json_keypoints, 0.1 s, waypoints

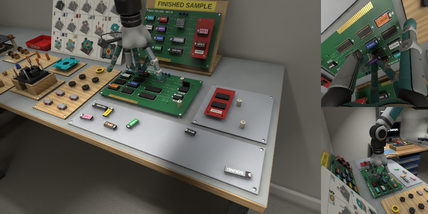R 616 272 58, 0 -1 -100, 91 42 0, 13, tips 0 -15 146, 98 -32 141, 8 12 146, -8 12 146, -90 -29 145. Camera 269 -257 406, 48 60 -64, 74 -67 -7
{"arm": {"points": [615.7, 272.3, 177.5, 600.7, 264.6, 57.6, 630.7, 278.7, 57.5], "thumb": [0.0, -15.1, 146.0], "index": [97.9, -31.9, 141.4], "middle": [7.9, 11.5, 146.1], "ring": [-8.5, 11.8, 146.0], "little": [-89.5, -28.9, 144.7]}}

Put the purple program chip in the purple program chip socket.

{"arm": {"points": [616.3, 283.3, 169.0, 607.1, 279.3, 48.9, 626.4, 287.0, 49.0], "thumb": [0.0, -7.2, 141.9], "index": [99.8, -32.6, 140.5], "middle": [5.7, 5.7, 143.0], "ring": [-6.3, 6.0, 143.0], "little": [-89.3, -28.9, 144.8]}}
